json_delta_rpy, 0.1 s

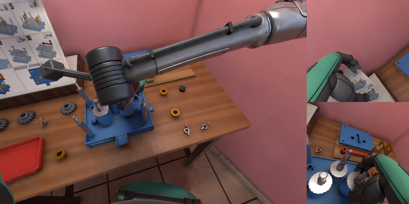R 372 126 943, -1 14 -99, 100 0 -1, 42, tips 15 19 124, 24 76 125, 6 76 125, -10 43 56, -22 42 51. L 534 371 1182, -1 -1 -100, -97 -26 1, 58, tips 15 -10 124, 24 -83 125, 7 -83 125, -10 -41 66, -21 -39 59. Base. Head 6 46. Camera 142 9 1265, 58 8 -81, 11 -99 -2

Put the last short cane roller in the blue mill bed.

{"right": {"grip": 0.28}}
